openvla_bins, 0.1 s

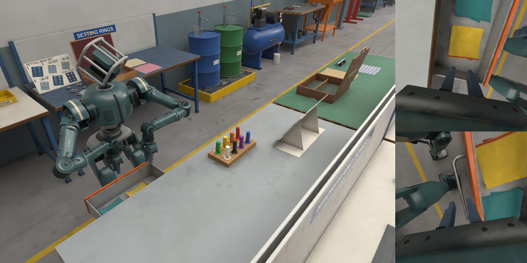R -491 238 1658, 1 84 54, 73 36 -58, 27. L -286 172 1597, -5 90 44, -73 -33 60, 27. Base. Camera 1889, -3 -84 -54

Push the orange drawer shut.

128 132 131 127 128 127 62 128 128 128 128 128 128 62 128 128 128
